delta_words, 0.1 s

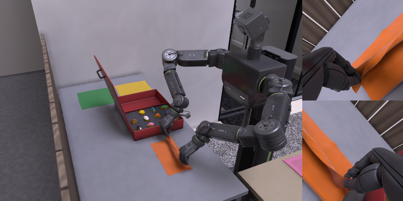R 71 889 1141, 0 100 0, -87 0 -50, 0, tips 13 32 105, 19 43 106, 3 40 105, -11 38 102, -23 39 92. L 150 889 936, -1 100 0, 97 1 24, 0, tips 11 -38 104, 18 -41 105, 4 -43 107, -11 -38 103, -23 -40 92. Base. Camera 951, -1 51 86, 100 2 0

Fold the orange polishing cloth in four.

R left 16 down 16 near 6 tipaway 0t500512496i498492497m500497499r500500500l500500500 L left 16 down 16 near 6 tipaway 0 open 1t503490497i499505498m500506497r500500500l500500500 B500500500
